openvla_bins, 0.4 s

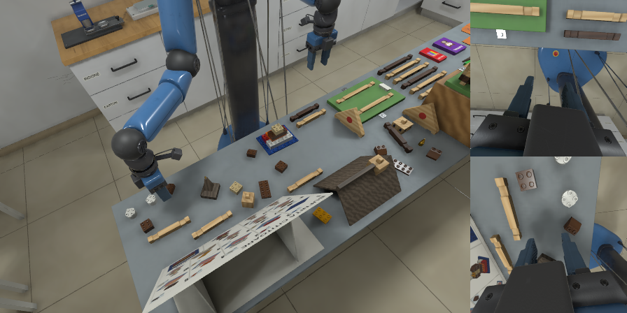R -219 102 765, 11 58 80, -55 -64 54, 43. L 315 -358 971, 10 59 80, -92 37 -15, 50. Base. Camera 750, -11 -59 -80

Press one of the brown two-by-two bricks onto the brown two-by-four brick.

86 182 121 127 125 126 118 128 128 128 128 128 128 135 128 128 128
